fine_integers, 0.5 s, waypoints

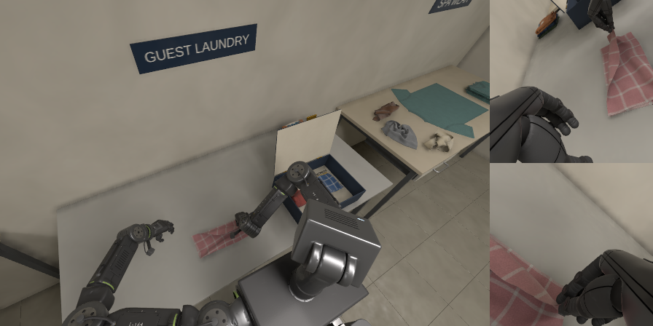R 430 -35 73, -1 0 -100, 99 -14 -1, 0, tips 12 36 105, 19 43 106, 3 43 107, -11 39 102, -23 40 92. L 496 289 152, 0 -1 -100, -43 90 -1, 34, tips 13 -16 105, 18 -63 105, 3 -63 105, -10 -63 102, -23 -64 91. Base. Camera 29 197 1116, 55 -32 -77, -46 -89 5
43035,-3511,7348,-23634,-20617,118,0,1176,3647,10534,1935,4251,10557,325,4304,10651,-1095,3861,10238,-2326,3989,9190,49576,28896,15174,6981,-30630,110,3391,1266,-1613,10453,1784,-6270,10548,338,-6257,10535,-1034,-6270,10199,-2349,-6414,9149,0,0,0

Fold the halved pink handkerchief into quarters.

44959,-5162,5156,-23587,-20074,622,0,1390,5041,10023,1736,3495,10253,376,3753,10381,-1092,3884,10234,-2318,3986,9190,49551,28883,15189,6981,-30630,99,3420,1260,-1583,10486,1819,-6318,10632,340,-6276,10529,-1032,-6275,10196,-2343,-6419,9146,3,53,1
